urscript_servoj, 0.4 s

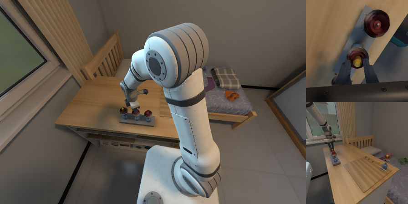R joints -49 26 116 0 39 103, 366 353 159, 0 0 -100, -81 -59 0, 26. Torso joints 533. Base. Camera -3 163 757, 60 11 -79, 17 -98 0
servoj([-0.8579, 0.4461, 2.0203, -0.0054, 0.6755, 1.8034])
rq_move(194)
set_torso([0.533])
set_base([0.000, 0.000, 0.0000])

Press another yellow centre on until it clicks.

servoj([-0.8574, 0.4232, 2.0109, -0.0051, 0.7072, 1.8025])
rq_move(195)
